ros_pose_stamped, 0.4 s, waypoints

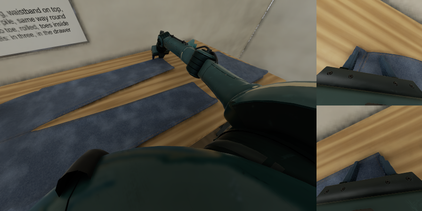R 765 -420 849, 65 -17 -74, -24 -97 1, 60. L 705 528 847, 59 19 -79, 30 -95 0, 60. Base. Head -30 50. Camera 96 -38 1210, 56 -32 -77, -50 -87 0
right_pose: {position: {x: 0.7646, y: -0.4196, z: 0.8494}, orientation: {x: 0.927, y: -0.113, z: 0.355, w: 0.048}}
right_gripper: {position: 0.0597}
left_pose: {position: {x: 0.7047, y: 0.5275, z: 0.8471}, orientation: {x: -0.934, y: -0.146, z: -0.321, w: 0.049}}
left_gripper: {position: 0.0604}
base: {forward: 0.0000, left: 0.0000, turn_left: 0.000}
head: {pan: -0.522, tilt: 0.871}

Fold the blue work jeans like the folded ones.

right_pose: {position: {x: 0.7673, y: -0.4188, z: 0.8394}, orientation: {x: 0.926, y: -0.113, z: 0.356, w: 0.048}}
left_pose: {position: {x: 0.7074, y: 0.5282, z: 0.8371}, orientation: {x: -0.934, y: -0.146, z: -0.322, w: 0.050}}
base: {forward: -0.0002, left: -0.0001, turn_left: 0.000}
